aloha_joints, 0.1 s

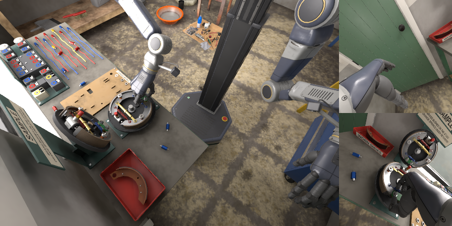R joints 46 80 -119 114 28 -68 98, 445 -161 60, 0 0 -100, 99 -14 0, 12, tips 17 28 106, 17 66 108, 6 44 73, -10 41 63, -21 39 58. L joints 58 17 -12 113 39 -86 -32, 443 404 164, 29 0 -96, -96 0 -29, 96, tips 15 12 123, 21 -106 124, 4 -106 125, -13 -107 122, -28 -104 102. Torso joints 603. Base. Camera 700 138 640, -40 -27 -88, -59 81 2
[1.013, 0.297, -0.209, 1.981, 0.674, -1.497, -0.555, 1.00, 0.015, 0.012, 0.123, 0.021, -0.106, 0.124, 0.004, -0.106, 0.125, -0.013, -0.107, 0.122, -0.028, -0.104, 0.102, 0.808, 1.404, -2.083, 1.994, 0.486, -1.193, 1.711, 0.13, 0.017, 0.028, 0.106, 0.017, 0.066, 0.108, 0.006, 0.044, 0.073, -0.010, 0.041, 0.063, -0.021, 0.039, 0.058, 0.603, 0.000, 0.000, 0.000]

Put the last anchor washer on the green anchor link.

[1.013, 0.296, -0.209, 1.981, 0.675, -1.497, -0.555, 1.00, 0.015, 0.012, 0.123, 0.021, -0.106, 0.124, 0.004, -0.106, 0.125, -0.013, -0.107, 0.122, -0.028, -0.104, 0.102, 0.828, 1.436, -2.053, 2.026, 0.524, -1.202, 1.690, 0.12, 0.017, 0.029, 0.106, 0.017, 0.066, 0.108, 0.006, 0.044, 0.073, -0.010, 0.041, 0.064, -0.021, 0.039, 0.059, 0.603, 0.000, 0.000, 0.000]
